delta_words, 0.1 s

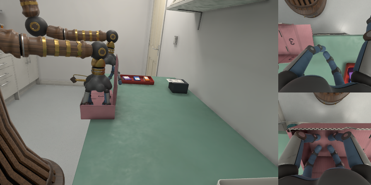R -170 388 735, -1 100 -3, 59 3 81, 40, tips 0 -32 177, 29 -1 176, 0 27 175, -29 -1 176. L -198 342 1095, -10 99 -8, -77 -3 64, 195, tips 0 150 153, 8 0 178, 0 -140 161, -13 -8 177. Base. Camera 1266, 3 36 93, 100 -9 0

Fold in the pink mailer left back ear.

R down 14 near 2 tipaway 2 ccw 1 tipright 1 open 5t500500501i503501502m500505502r496501502 L right 5 down 3 tipaway 5 cw 6 tipright 1t500499501i499500499m501500500r500500500 B500500500
